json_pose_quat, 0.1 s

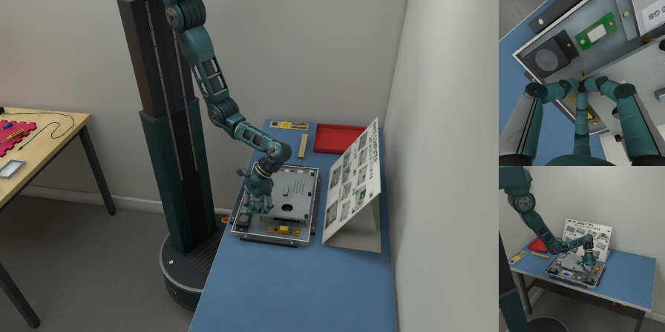R 447 -76 70, 0 0 -100, 50 87 0, 11, tips 0 -14 152, 12 7 152, -12 7 151. Base. Camera 1135 -800 1043, -56 55 -62, 73 68 -5
{"arm": {"position": [0.447, -0.076, 0.070], "rotation": [0.000, -0.257, -0.967, -0.001], "gripper": 0.011, "thumb": [0.000, -0.014, 0.152], "index": [0.012, 0.007, 0.152], "middle": [-0.012, 0.007, 0.151]}, "base": [0.000, 0.000, 0.000]}

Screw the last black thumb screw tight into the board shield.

{"arm": {"position": [0.447, -0.075, 0.070], "rotation": [0.000, -0.020, -1.000, -0.001], "gripper": 0.014, "thumb": [0.000, -0.015, 0.152], "index": [0.013, 0.007, 0.151], "middle": [-0.014, 0.008, 0.151]}}
